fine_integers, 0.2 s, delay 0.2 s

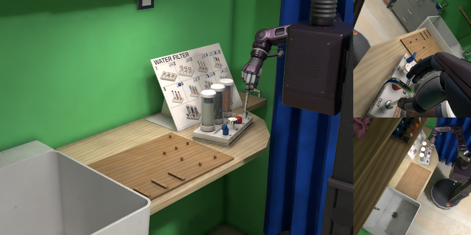R 423 -352 165, 6 3 -100, -10 99 2, 35, tips 12 16 105, 20 63 105, 5 63 106, -8 33 55, -18 33 49. Base. Camera -405 1247 733, 56 -75 -36, -80 -60 0
42319,-35184,16523,-1605,30772,413,3526,1220,1552,10490,2032,6329,10514,541,6347,10556,-841,3346,5513,-1821,3329,4922,0,0,0

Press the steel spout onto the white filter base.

42075,-35380,16562,-1416,30765,8,8060,1315,-1020,10364,1933,8707,10515,543,8959,10525,-842,3350,5522,-1759,3279,4961,2,7,6
